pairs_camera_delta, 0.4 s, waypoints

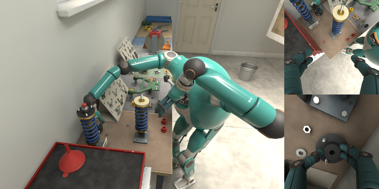R -310 222 1174, 0 81 59, -95 18 -25, 38, tips 0 -28 145, 12 27 146, -12 28 146. L 113 54 758, -25 59 77, 75 -38 53, 100, tips 0 60 145, 12 -57 147, -12 -57 147. Base. Camera 895, 0 -81 -58

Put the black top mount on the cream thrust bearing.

R: position x=+34 y=-65 z=-58 rotation rx=-0.3 ry=-8.7 rz=-5.9 grip=-15 thumb thumb_x=+0 thumb_y=+32 thumb_z=-13 index index_x=+0 index_y=-26 index_z=-9 middle middle_x=+0 middle_y=-25 middle_z=-8 | L: position x=+1 y=-1 z=+0 grip=+1 thumb thumb_x=+0 thumb_y=+0 thumb_z=+0 index index_x=+0 index_y=+0 index_z=+0 middle middle_x=+0 middle_y=+0 middle_z=+0 | base forward=+0 left=+0 turn_left=+0.0
